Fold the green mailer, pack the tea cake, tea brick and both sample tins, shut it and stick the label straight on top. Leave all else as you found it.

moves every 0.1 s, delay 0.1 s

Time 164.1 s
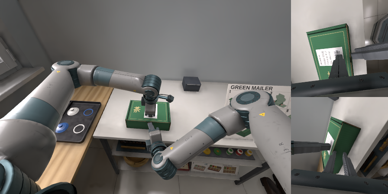C541 R510639347486543589517590459030e587566312 L509628364502597526492526404030e424558355 E520541

R510483467e505497499 L472456516
R515479466e506492499 L459460513
R516478468e507491499 L449464511
R512484477e507497498 L443466510
R506491488e504498499 L444468510
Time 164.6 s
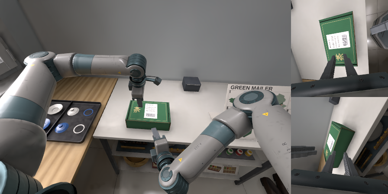C541 R515631333485543589517590459030e590565312 L491612371503597526492526404030e405549349 E520541

Re501500499 L461477506
hold
L495496500
hold
hold
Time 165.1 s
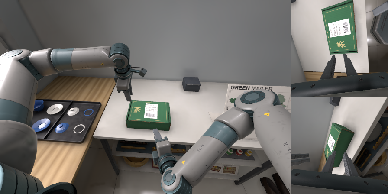C541 R516631333486543589517590459030e590565312 L481606373502597525492525404030e396546344 E520541

hold
hold
hold
hold
hold
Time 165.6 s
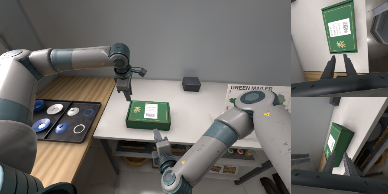C541 R516631333486543589517590459030e590565312 L481606373502597525492525404030e396546344 E520541

hold
hold
hold
hold
hold
